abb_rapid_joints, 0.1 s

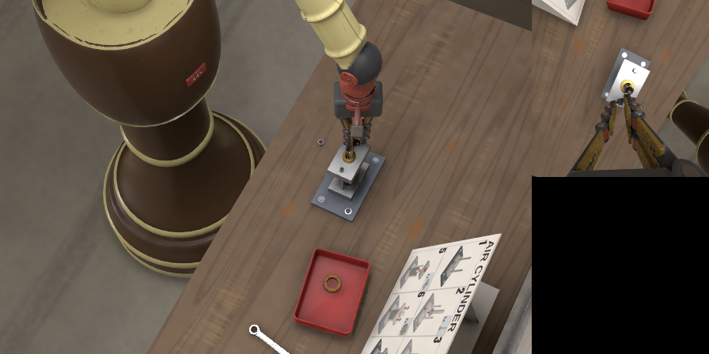R joints -9 23 41 85 -1 30 -120, 582 90 141, 0 -1 -100, -77 -64 0, 15. Torso joints 409. Camera 1104 -602 1767, -34 28 -90, 75 66 -8
MoveAbsJ [-9.4,22.9,41.4,84.9,-0.7,30.5,-119.7], vmax, fine, tool0;
g_MoveTo 14.8;
Set_torso [408.7];

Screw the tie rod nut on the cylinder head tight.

MoveAbsJ [-9.3,22.9,41.4,84.9,-0.2,30.2,-108.0], vmax, fine, tool0;
g_MoveTo 9.5;
